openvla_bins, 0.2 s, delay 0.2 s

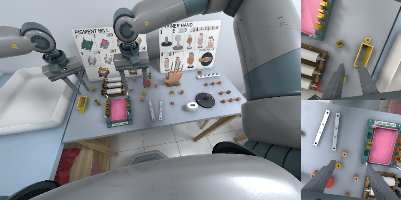R -75 -72 509, -1 57 82, -99 13 -10, 80. L -358 -51 533, -1 57 82, -80 49 -35, 32. Camera 500, 0 -57 -82

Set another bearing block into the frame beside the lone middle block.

150 99 144 128 128 128 159 133 131 128 128 125 124 65
